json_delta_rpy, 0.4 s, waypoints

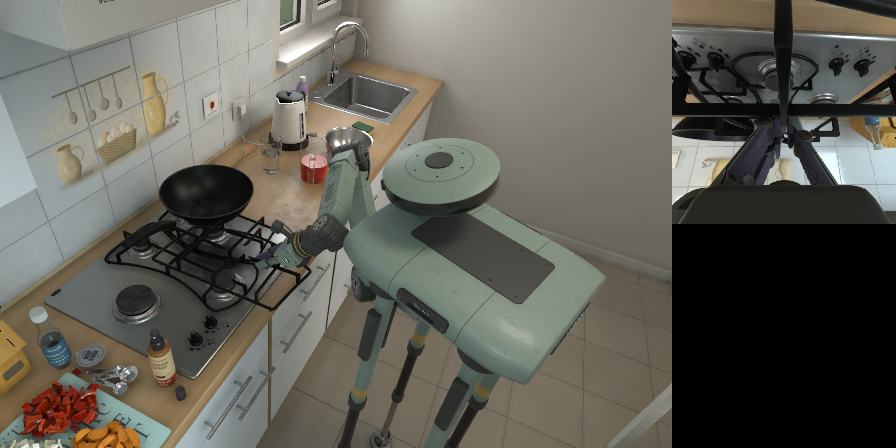R 424 234 1089, 64 29 -71, -40 91 0, 5. Base. Camera -252 749 1934, 50 -59 -63, -70 -71 10

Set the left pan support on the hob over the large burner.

{"arm": {"position": {"x": 13.6, "y": 84.9, "z": -50.0}, "rotation": {"roll": 0.4, "pitch": -0.6, "yaw": 0.6}, "grip": 0.00}, "base": {"forward": -0.1, "left": 0.4, "turn_left": 0.0}}
